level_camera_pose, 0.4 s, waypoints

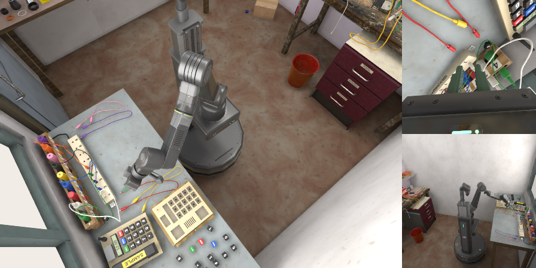R -337 1044 232, -60 74 -31, -6 -43 -90, 21. Base. Camera 1155, -2 91 41, 100 2 0
R416761308440574469494457410021 B500500500

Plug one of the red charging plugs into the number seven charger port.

R418775296436570470539495408021
